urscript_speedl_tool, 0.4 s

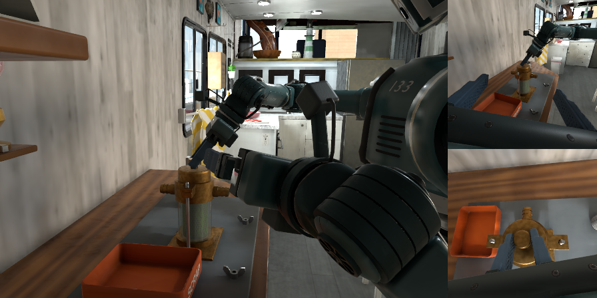R -70 190 785, -61 79 -3, -6 -1 100, 28. L 41 108 412, -29 7 95, 93 26 26, 110. Base. Camera 1316, 0 20 98, 100 0 0

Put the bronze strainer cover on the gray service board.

speedl(in_tool([0.021, 0.000, -0.026, 0.00, 0.00, 0.00]), a=5) # right
rq_move(255) # right
speedl(in_tool([0.000, 0.000, 0.000, 0.00, 0.00, 0.00]), a=5) # left
rq_move(0) # left
set_base([0.000, 0.000, 0.000])
